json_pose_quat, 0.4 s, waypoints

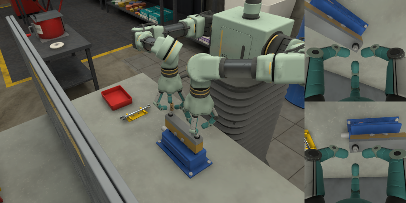R 468 34 197, 0 0 -100, 54 84 0, 33, tips 0 -24 132, 21 12 132, -21 12 132. L 468 185 197, 0 0 -100, -89 47 0, 26, tips 0 21 132, 18 -10 133, -18 -10 132. Base. Camera 893 621 777, -40 -69 -60, -83 55 -7
{"right": {"position": [0.468, 0.034, 0.197], "rotation": [0.001, 0.282, 0.959, -0.002], "gripper": 0.033, "thumb": [0.000, -0.024, 0.132], "index": [0.021, 0.012, 0.132], "middle": [-0.021, 0.012, 0.132]}, "left": {"position": [0.468, 0.185, 0.197], "rotation": [0.001, 0.517, -0.856, 0.001], "gripper": 0.026, "thumb": [0.000, 0.021, 0.132], "index": [0.018, -0.010, 0.133], "middle": [-0.018, -0.010, 0.132]}, "base": [0.000, 0.000, 0.000]}

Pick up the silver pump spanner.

{"right": {"position": [0.493, -0.027, 0.198], "rotation": [-0.002, 0.025, 1.000, 0.001], "index": [0.022, 0.012, 0.132]}, "left": {"position": [0.461, 0.132, 0.198], "rotation": [0.002, 0.737, -0.676, 0.002], "index": [0.019, -0.010, 0.132]}}
